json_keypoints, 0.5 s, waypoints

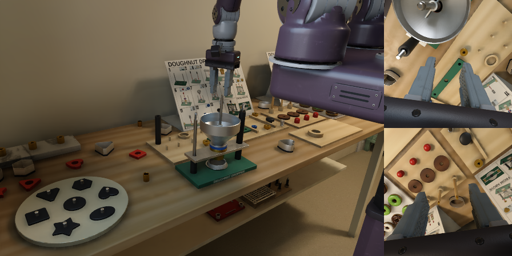R 406 -475 292, 0 0 -100, 64 77 0, 59. L 380 21 238, 0 -1 -100, 97 23 0, 37. Base. Camera -170 740 480, 63 -68 -38, -72 -69 3
{"right": {"points": [406.3, -475.3, 411.6, 381.0, -505.8, 291.7, 431.7, -445.0, 291.6]}, "left": {"points": [380.0, 21.8, 358.1, 408.1, 27.3, 238.2, 352.6, 14.4, 238.1]}, "base": [0.0, 0.0, 0.000]}

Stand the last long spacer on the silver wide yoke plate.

{"right": {"points": [406.4, -475.5, 411.6, 380.9, -506.0, 291.6, 431.6, -445.1, 291.5]}, "left": {"points": [558.7, 98.9, 306.2, 586.2, 116.0, 186.2, 530.1, 83.1, 186.2]}}
